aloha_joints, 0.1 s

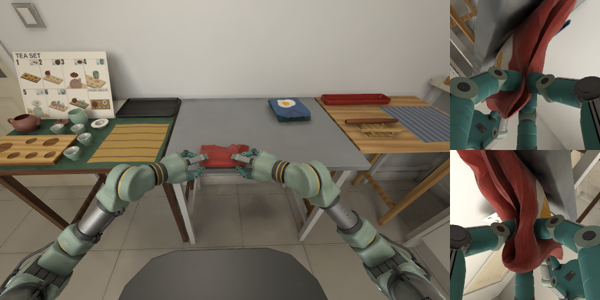R joints 29 31 -31 124 -154 64 69, 538 -53 60, 65 68 -34, -76 63 -17, 8, tips 0 -13 143, 12 6 143, -8 4 142. L joints 30 33 -32 124 -153 62 70, 539 58 60, 65 -68 -34, 75 63 17, 3, tips 0 9 143, 9 -5 143, -9 -2 142. Torso joints 243. Base. Camera 109 -2 486, 75 -2 -67, -3 -100 0
[0.517, 0.567, -0.562, 2.159, -2.676, 1.090, 1.220, 0.02, 0.000, 0.009, 0.143, 0.009, -0.005, 0.143, -0.009, -0.002, 0.142, 0.507, 0.541, -0.548, 2.158, -2.685, 1.109, 1.201, 0.05, 0.000, -0.013, 0.143, 0.012, 0.006, 0.143, -0.008, 0.004, 0.142, 0.243, 0.000, 0.000, 0.000]

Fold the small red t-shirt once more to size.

[0.614, 0.576, -0.571, 2.160, -2.630, 1.249, 1.280, 0.12, 0.000, -0.010, 0.130, -0.017, 0.010, 0.122, 0.017, 0.010, 0.122, 0.611, 0.555, -0.564, 2.160, -2.646, 1.275, 1.266, 0.09, 0.000, 0.007, 0.131, -0.016, -0.009, 0.123, 0.016, -0.009, 0.123, 0.243, 0.000, 0.000, 0.000]
